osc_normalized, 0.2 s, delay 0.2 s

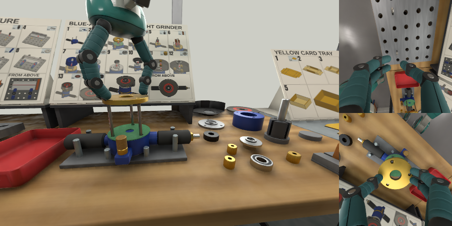R 424 45 130, -1 1 -100, -63 78 1, 59, tips 0 -37 145, 12 39 147, -12 40 147. L 373 453 195, 0 0 -100, 98 -17 0, 19, tips 0 19 145, 12 -18 146, -12 -18 147. Base. Head -6 16. Camera 190 -10 148, 96 -10 -27, -11 -99 0

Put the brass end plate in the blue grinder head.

[0.000, 0.005, -0.126, 0.000, 0.000, 0.000, 0.30, 0.000, 0.000, 0.000, 0.000, 0.000, 0.000, 0.000, 0.000, 0.000, 0.000, 0.000, 0.000, 0.000, 0.000, 0.000, 0.69, 0.000, 0.000, 0.000, 0.000, 0.000, 0.000, 0.000, 0.000, 0.000, 0.000, 0.000, 0.000, 0.000, 0.000]
